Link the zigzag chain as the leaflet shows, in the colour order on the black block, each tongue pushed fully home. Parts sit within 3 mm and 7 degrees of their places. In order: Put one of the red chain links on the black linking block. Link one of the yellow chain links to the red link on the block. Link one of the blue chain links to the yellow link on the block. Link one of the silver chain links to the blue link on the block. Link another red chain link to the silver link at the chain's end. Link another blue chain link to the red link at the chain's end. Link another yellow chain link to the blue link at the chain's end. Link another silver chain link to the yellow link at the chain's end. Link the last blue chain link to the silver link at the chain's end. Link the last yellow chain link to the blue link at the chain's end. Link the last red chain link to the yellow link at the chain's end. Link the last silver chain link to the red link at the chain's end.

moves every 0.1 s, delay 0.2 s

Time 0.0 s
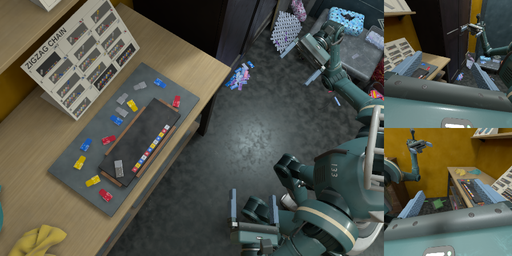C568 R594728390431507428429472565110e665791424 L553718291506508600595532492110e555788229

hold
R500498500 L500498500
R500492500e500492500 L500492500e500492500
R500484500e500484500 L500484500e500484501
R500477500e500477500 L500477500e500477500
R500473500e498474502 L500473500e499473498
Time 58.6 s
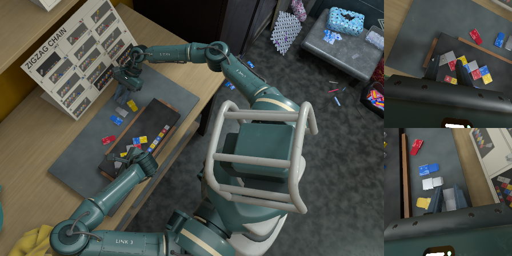C568 R443802396459571442418500558025e536742413 L451787326452585524544499590035e438711260

L476490461505522507500
L477490464507521507500
L479490467508520507500
L483491473509517507500
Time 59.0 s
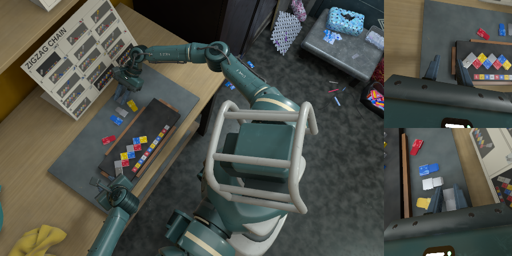C568 R443802395459571442418500558025e536742413 L441783309457578545571499570035e447713220

L487492479508513506500
L492494487505508504500
L495497494
L499500499500501501500
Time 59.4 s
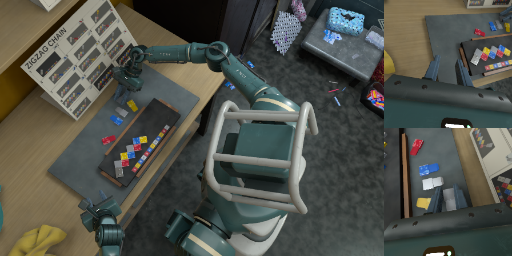C568 R443802395459571442418500558025e536742413 L435780299462569562584499554035e469728193

hold
hold
hold
Re496491501
R499500500e494485500 Le500498500
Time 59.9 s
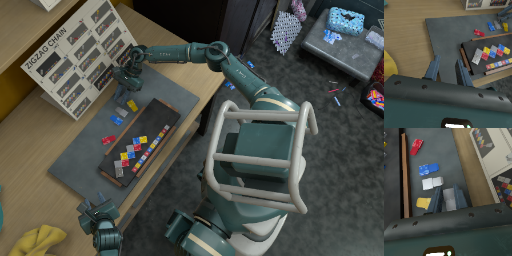C568 R443802396459571442418500558025e536742413 L434779298462567564586500551035e472731191

Re493485499
Re494485498 L500500500
R500500500e494486498
Re494485497
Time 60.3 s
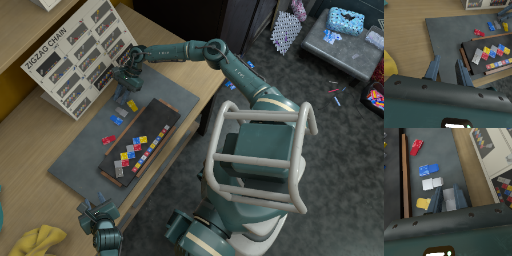C568 R443802395460571442418500558025e535737413 L434779298462567564586500551035e472730191

R500497499
R500491500e498487500
R501487498500504500500
R501485492500514500500
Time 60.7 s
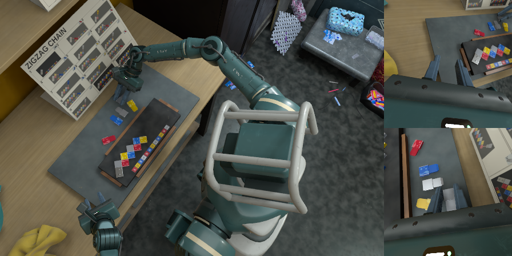C568 R443802395459571442418500558025e532732412 L434779298462567564586500551035e472730191

R503488486500525500500
R505490480500533500500
R506492479500532501500
R505495485500523501500
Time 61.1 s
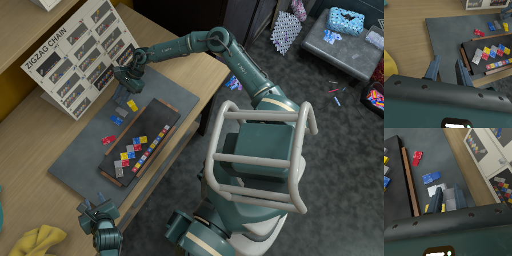C568 R444797393449571451431500572025e538722416 L434779298462567564586500551035e472730191

R502498491499514500500
R501500494499510500500
R501499494500509500500
R501498493500510500500
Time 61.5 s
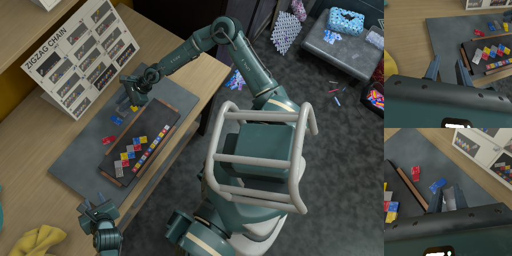C568 R446795386435571472461500592025e538707414 L434779298462567564586500551035e472730191

R501498493500510500500e494491493
R502500494500510500500
R503500492500515499500
R504498484500525500500e486495487
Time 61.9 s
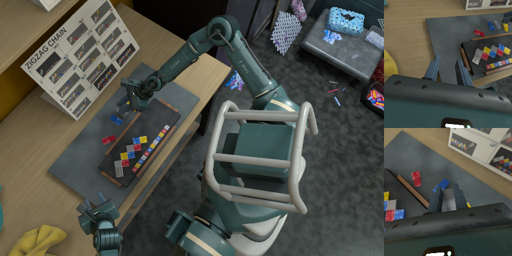C568 R446794384432570481474500596025e535702410 L434779298462567564586500551035e472730191

R505497479500534500500e484504489
R509500477500539499500e481522493
R509500478500540500500e476534491
R509500478500540500500e469532480
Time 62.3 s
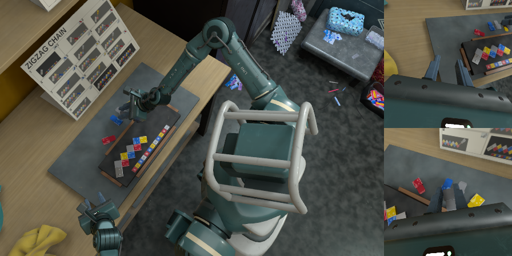C568 R448793378429571505507500600025e530701406 L434779298462567564586500551035e472730191

R508499478500540500500
R507499478500540500500
R507499478500540500500
R508499478500540499500
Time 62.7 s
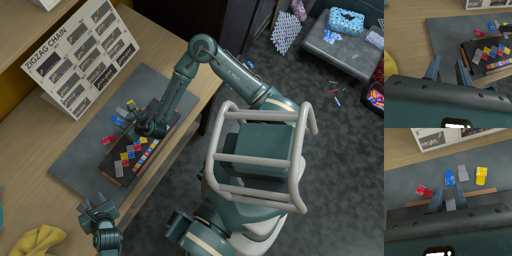C568 R452793369444571543560500580025e519713398 L434779298462567564586500551035e472730191

R507499479500536499500e477517458
R505499484500528500500e485508467
R503499490501518500500e491504477
R502500496501508500500
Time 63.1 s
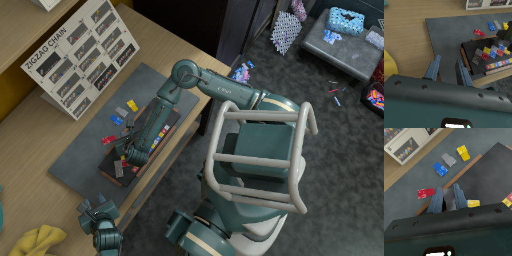C568 R455792360476571566594499535025e507721380 L434779298462567564586500551035e472730191

R501500499500502500500
R500500501
hold
hold
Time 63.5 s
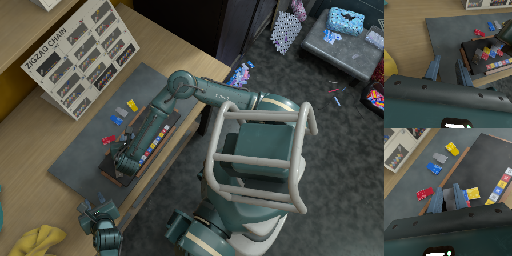C568 R456792357487570570598500519025e505722374 L434779298462567564586500551035e472730191

R509500516
R520502531
R527505539
R527508536
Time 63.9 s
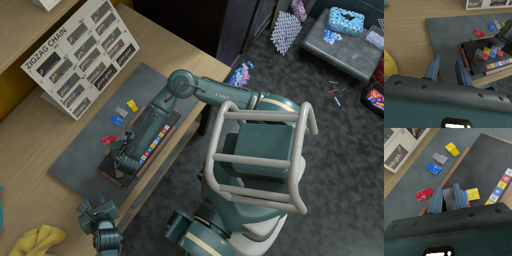C568 R457792359487571570598499520025e506722376 L434779298462567564586500551035e472730191

R518509521e511497519
R507509506
R501507498
R500507498
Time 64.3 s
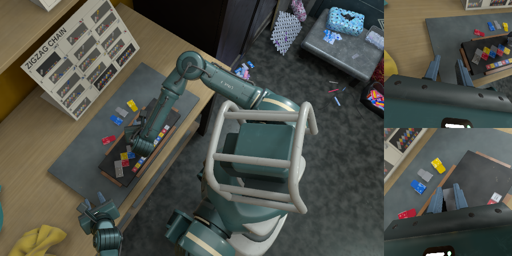C568 R467795373486571569598500520025e512720390 L434779298462567564586500551035e472730191

R500504499
hold
hold
R501501497
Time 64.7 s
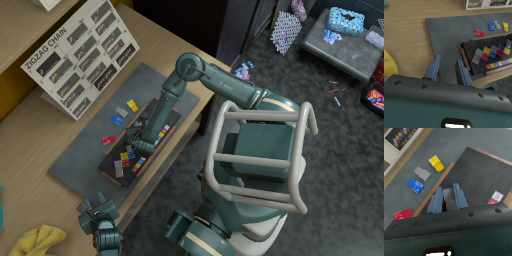C568 R467797373486570570598500520025e511721389 L434779298462567564586500551035e472730191

R501501494500500500500
R502501491
R502500490
R502500488
R502500488
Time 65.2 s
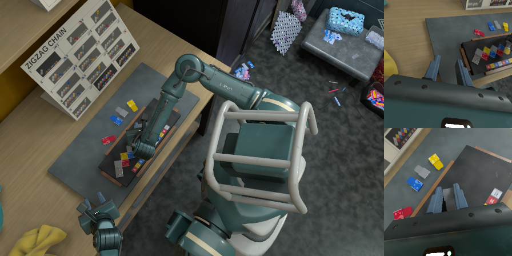C568 R468797371486570570598500519025e511721387 L434779298462567564586500551035e472730191

R502500489
R502500492
R501500496
hold
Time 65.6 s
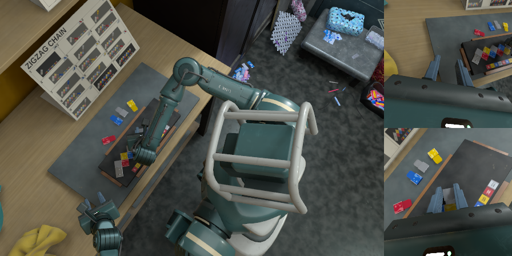C568 R469798366486570570598500520025e509722385 L434779298462567564586500551035e472730191

hold
R500500500500500500510
hold
hold
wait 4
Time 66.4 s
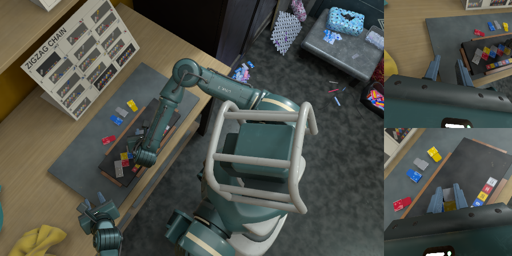C568 R469798365486570570598500520025e509722384 L434779298462567564586500551035e472730191

hold
R500496500
R500490500
R495485502500495500500
R486484506500485500500
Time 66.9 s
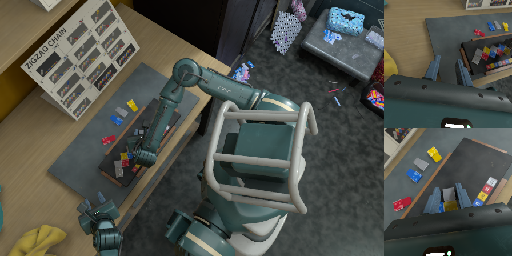C568 R469797365486570570598500520035e509722384 L434779298462567564586500551035e472730191

R476487511500476500497
R469492515500470500500
R466498517500467501500e517485522
R465503517500466501500e518488522
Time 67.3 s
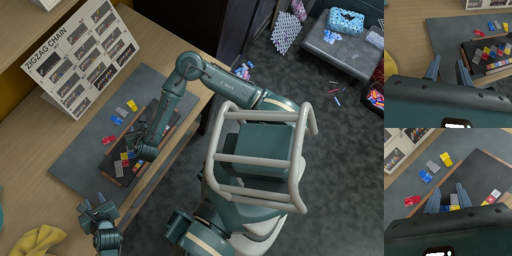C568 R464791367474571566593499538032e512716388 L434779298462567564586500551035e472730191

R470507515500470500500
R477510511500477500500
R486509507500485501500
hold
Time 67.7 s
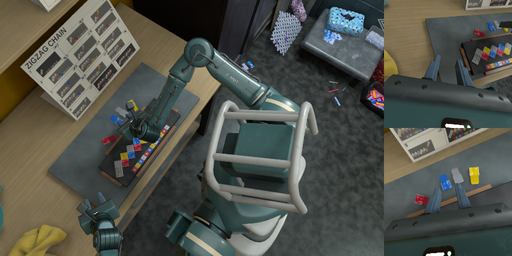C568 R450792373447571547566499575032e518712397 L434779298462567564586500551035e472730191

hold
R500500499
hold
R497504501
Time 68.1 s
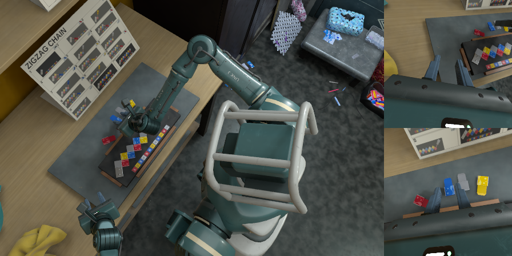C568 R446794375441570540555500583032e520713400 L434779298462567564586500551035e472730191

R494512504
R493517505
R495517504
R497513502
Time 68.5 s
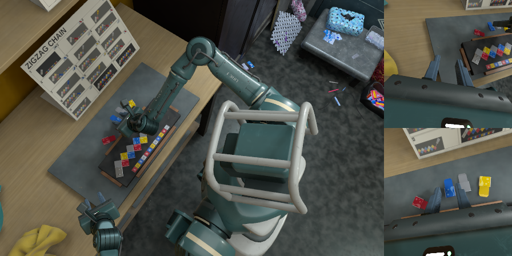C568 R445796375441570540556500583032e519714399 L434779298462567564586500551035e472730191

R499509500
R500505500
hold
hold
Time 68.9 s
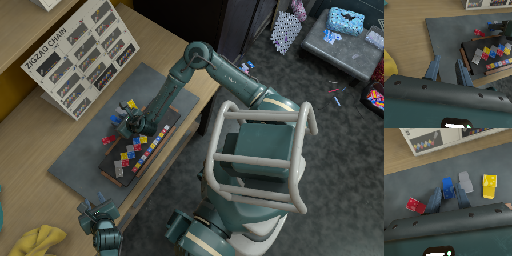C568 R444802376441570540556500583032e518719399 L434779298462567564586500551035e472730191

R500500500500500499497
hold
hold
R499500500500499500497
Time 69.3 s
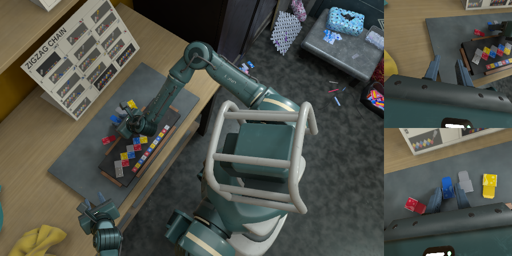C568 R444803377441571540556500583030e518719398 L434779298462567564586500551035e472730191

hold
R500500500500500500497
hold
hold
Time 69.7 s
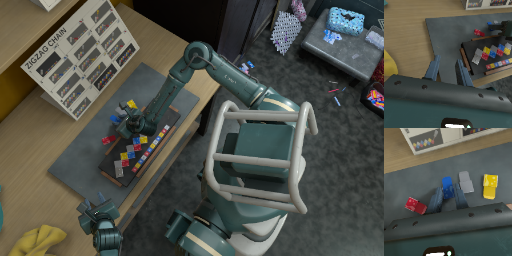C568 R443803376441571539555499584026e518719398 L434779298462567564586500551035e472730191

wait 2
R500493500
R502486499500499500500
R509478497500495501500
R518476494500489501500
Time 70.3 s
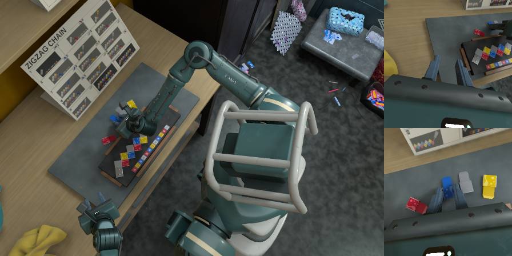C568 R444801376441571539555499583025e518718399 L434779298462567564586500551035e472730191

R531479491500482500500
R541485487500477499500
R547491485500474500500e544493532
R549496484500473500500e548503532
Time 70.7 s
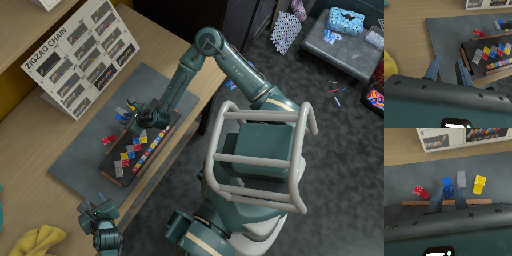C568 R451793374436571530542500591025e526710405 L434779298462567564586500551035e472730191

R550502484500472500500e554514533
R548506485500473500500e558524530
R539509488500478500500e550527522
R526510491500485500500e534521513
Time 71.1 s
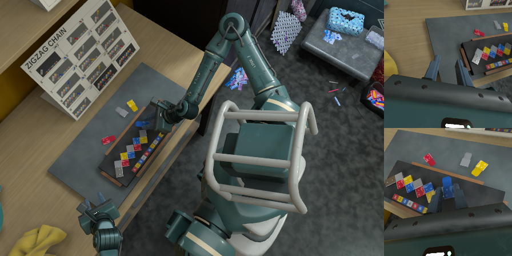C568 R474791367429571500500500600025e545710419 L434779298462567564586500551035e472730191

R513506495500492500500e516509505
Re505503501
hold
hold
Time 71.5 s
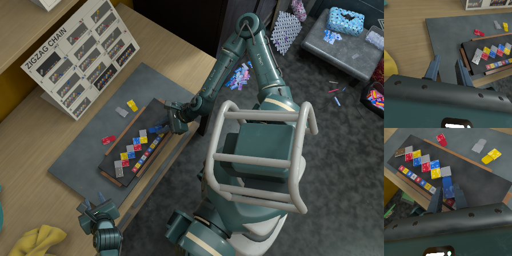C568 R484793364430570486481500598025e560718425 L434779298462567564586500551035e472730191

R498506500500500499500
R496512500501501498500
R496512500501501498500
R498507500
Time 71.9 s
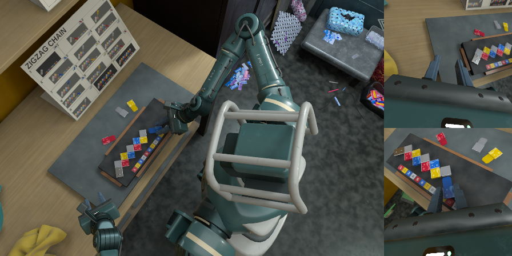C568 R484795364431571486481500598025e560719425 L434779298462567564586500551035e472730191

R499503500
hold
hold
R497501500
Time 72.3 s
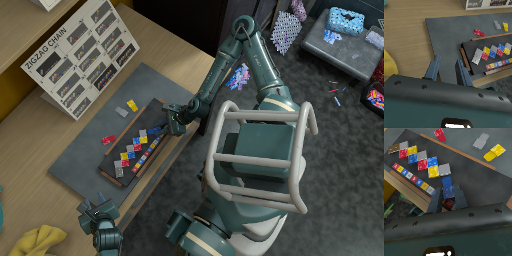C568 R483798364432572488482500598025e557721425 L434779298462567564586500551035e472730191

R494500499
R491500499
R489500498
R488500498500499500500
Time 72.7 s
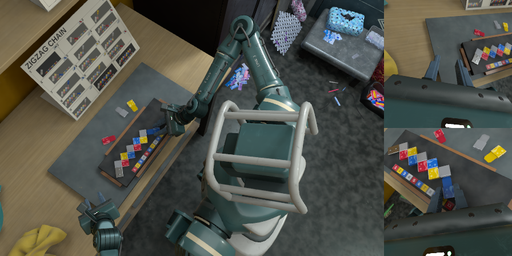C568 R481798364432572488482500598025e556720425 L434779298462567564586500551035e472730191

R488500498
R489500498
R491500499500499500500
R495500499
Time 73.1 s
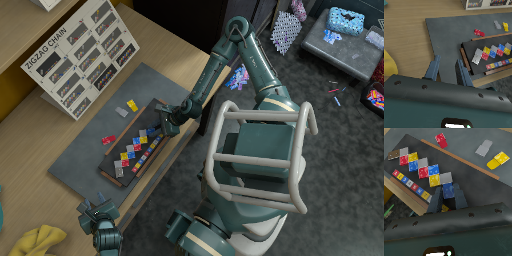C568 R476798363432572487481500598025e552720423 L434779298462567564586500551035e472730191

hold
hold
hold
R500500500500500500510 L503502513
R500499500 L507504527
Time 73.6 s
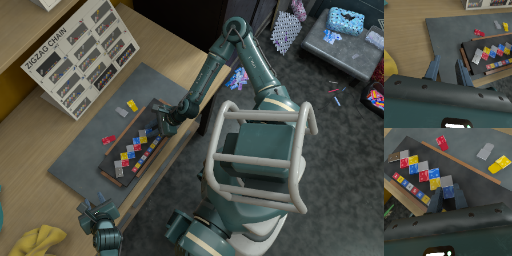C568 R474798363432572486480500598025e550719422 L434779298462567564586500551035e472730191

R500493501 L511506543
R501487502 L513507553e447488559
R508486512500500501500 L515507559500499500500e450499567
R517488523500500502500 L516509560e458505571
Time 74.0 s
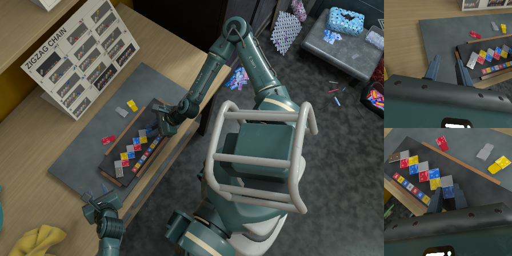C568 R474797363432572486480500598025e550718422 L436780308462567564586500551035e460723200

R525489533499500502500e557501513 L516507561e468504574
R529487539499500502500e571506511 L515506558e478504572
R531486542500500502500e574506504 L515506558500499500500e484505572
R531486541500500502500e573507497 L514507558e493506569
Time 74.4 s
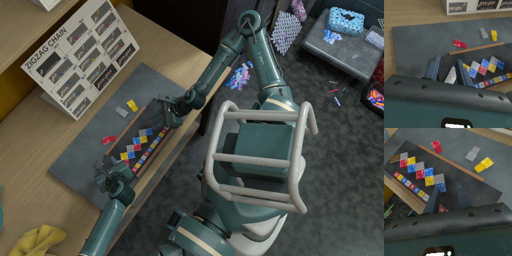C568 R480791371431571486480500598035e564715426 L442784333462568563586500552035e441724230

R530485541500500502500e570509490 L515508558500499499500e500507566
R529484539500500502500e564513485 L515508557499499499500e504508564
R522485530500500502500e549514485 L515508557499498500500e511503564
R515487520e532512488 L514509557499498500500e516502562
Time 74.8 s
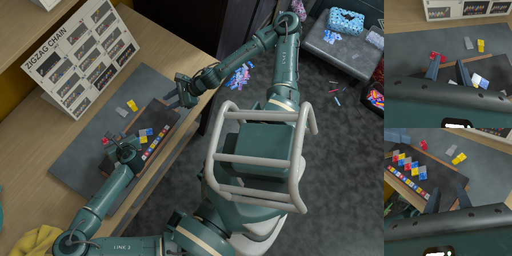C568 R493785389429569486480500598035e595718426 L448787357462568562585499553035e437726259

R508494511 L513510556499498499500e521507558
L513511554499497499500e524510552
R500500500 L511509543499497499500
L507508529499498500500
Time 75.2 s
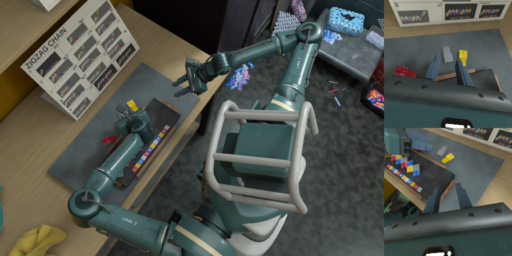C568 R499780398427567486480500598035e610723421 L453791381460570560583500555035e443728285

L502504514499499500500
hold
L499500500
hold
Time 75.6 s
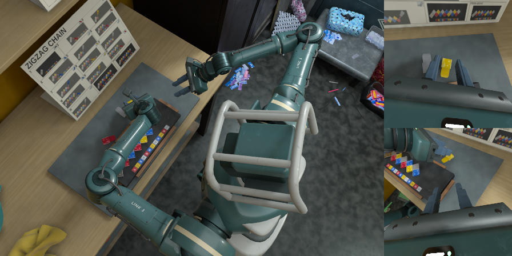C568 R499780398427567486480500598035e610723421 L457794395459571558581500558035e450731298

L499502501
L498508504
L497515506
L497517506
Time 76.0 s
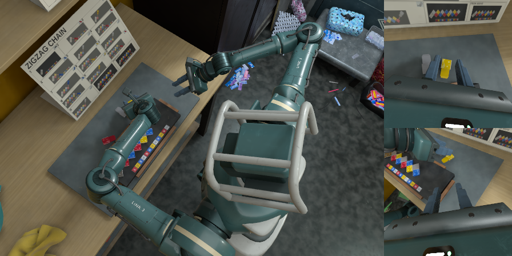C568 R499780398427567486480500598035e610723421 L456795396459571558581500558035e450732298

L497515504500500500497
L499511502
L500507500500500500497
hold
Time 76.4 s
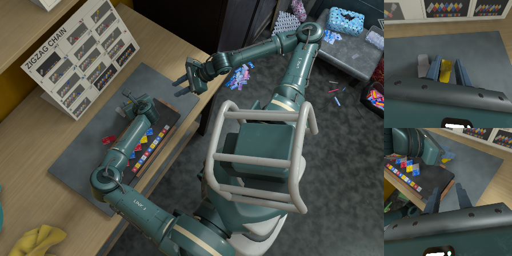C568 R499780398427567486480500598035e610723421 L455801398459571557581500558032e452736300

L500501500500500500497
hold
L500500500500500500497
L500498500
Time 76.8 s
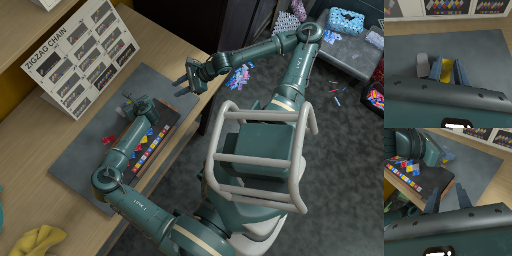C568 R499780398427567486480500598035e610723421 L455802398459571557581500558026e452737300

L500493500
L501486499
L508480493500503500500e494485495
L516477486500506500500e490482489
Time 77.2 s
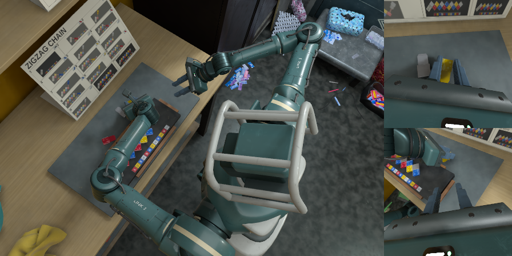C568 R499780398427567486480500598035e610723421 L455801398459571557581500558025e452736300

L526479477500510500500e487483483
L535485470500513500500e487486481
L540491466500514500500e487490479
L541496465500515500500e490495482
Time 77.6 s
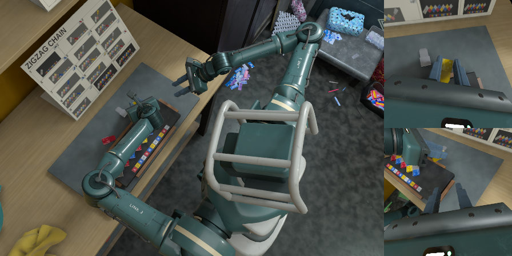C568 R499780398427567486480500598035e610723421 L462793392464571561586500551025e448730296

L541500466500515500500e492497485
L540504467499515500500
L532507473499512500500
L522507481500508500500
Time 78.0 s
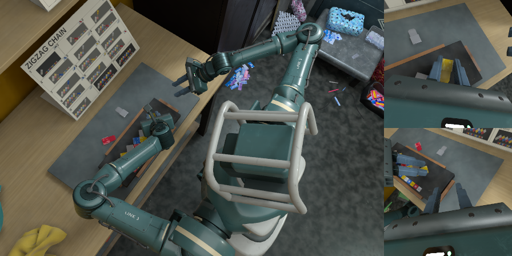C568 R499780398427567486480500598035e611724421 L481790376479570568596500529025e444727288

L512505490500505500500
hold
hold
hold
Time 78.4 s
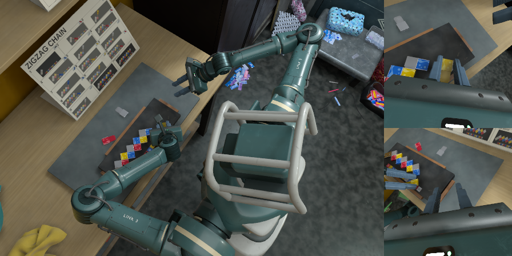C568 R499780398427567486480500598035e611724421 L489792370486570570598500519025e443729285

L485501512e500493500
L470501523499500500500
L461505527
L462509524499500500500e501497502
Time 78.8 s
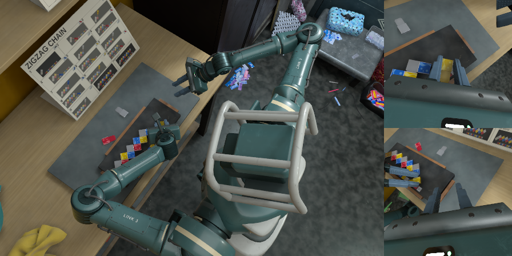C568 R499780398427567486480500598035e611723421 L485792373486571569598500519025e443728285

L475510514
L491508504
L500508498
L501507498
